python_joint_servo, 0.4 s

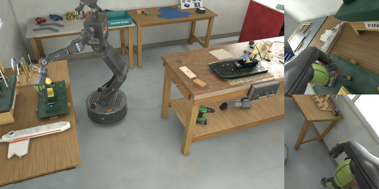R joints 10 71 35 119 112 -104 -18, 302 -356 294, 0 1 -100, 58 82 1, 64, tips 15 7 124, 24 86 125, 6 87 126, -10 41 66, -21 39 59. L joints 43 100 -59 55 72 -54 52, 238 867 164, -4 7 -100, -11 -99 -6, 1, tips 15 -41 123, 24 -57 125, 6 -56 125, -10 -40 65, -21 -39 59. Torso joints 459. Base. Camera -663 2154 1231, 8 -78 -62, -99 -10 1
right.servo_j([0.179, 1.236, 0.610, 2.085, 1.948, -1.813, -0.318])
right.gripper.move(0.064)
right.move_thumb(0.015, 0.007, 0.124)
right.move_index(0.024, 0.086, 0.125)
right.move_middle(0.006, 0.087, 0.126)
right.move_ring(-0.010, 0.041, 0.066)
right.move_little(-0.021, 0.039, 0.059)
left.servo_j([0.743, 1.740, -1.025, 0.955, 1.253, -0.945, 0.915])
left.gripper.move(0.001)
left.move_thumb(0.015, -0.041, 0.123)
left.move_index(0.024, -0.057, 0.125)
left.move_middle(0.006, -0.056, 0.125)
left.move_ring(-0.010, -0.040, 0.065)
left.move_little(-0.021, -0.039, 0.059)
torso.move(0.459)
base.move(0.000, 0.000, 0.000)

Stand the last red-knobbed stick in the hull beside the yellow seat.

right.gripper.move(0.065)
right.move_little(-0.022, 0.039, 0.059)
left.servo_j([0.765, 1.729, -0.905, 1.040, 1.191, -1.037, 0.870])
left.gripper.move(0.027)
left.move_thumb(0.015, -0.026, 0.124)
left.move_index(0.024, -0.068, 0.125)
left.move_middle(0.006, -0.069, 0.126)
left.move_little(-0.021, -0.039, 0.060)
